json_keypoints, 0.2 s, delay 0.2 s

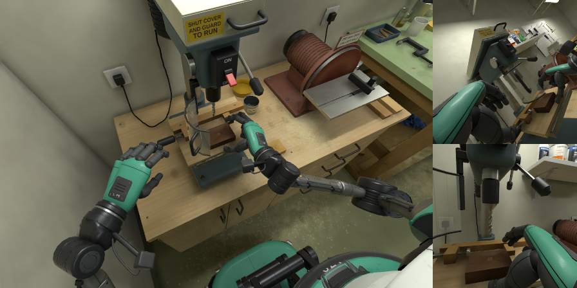R 515 -2 237, 67 37 -65, 73 -48 48, 76, tips 16 1 124, 24 91 125, 6 92 126, -10 40 66, -21 40 59. L 450 217 327, 49 -51 -71, -49 51 -71, 42, tips 15 -19 124, 21 -75 125, 4 -76 125, -12 -76 122, -27 -78 109. Camera 196 189 771, 48 -22 -85, -43 -90 -1
{"right": {"points": [435.2, -46.4, 314.8, 479.9, 21.4, 214.3, 550.2, -24.5, 260.3], "thumb": [16.4, 1.0, 124.3], "index": [23.7, 91.5, 125.4], "middle": [5.9, 91.9, 125.7], "ring": [-9.9, 40.3, 66.0], "little": [-21.1, 39.6, 59.1]}, "left": {"points": [391.3, 277.8, 411.7, 435.0, 232.5, 305.0, 465.2, 200.8, 348.7], "thumb": [15.3, -18.5, 124.1], "index": [21.0, -74.9, 125.4], "middle": [4.1, -75.7, 125.1], "ring": [-12.4, -75.8, 121.7], "little": [-27.5, -78.2, 109.4]}}

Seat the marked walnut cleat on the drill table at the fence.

{"right": {"points": [442.0, -46.1, 315.4, 485.8, 22.2, 214.3, 558.0, -24.7, 261.5], "thumb": [14.9, -1.4, 124.5], "index": [23.6, 91.6, 125.4], "middle": [5.8, 91.8, 125.6], "ring": [-9.9, 40.2, 65.4], "little": [-20.8, 39.6, 59.1]}, "left": {"points": [391.4, 277.6, 411.7, 435.1, 232.3, 304.9, 465.4, 200.5, 348.8], "thumb": [15.4, -18.2, 124.2], "index": [20.9, -74.9, 125.5], "ring": [-12.5, -75.6, 121.7]}}
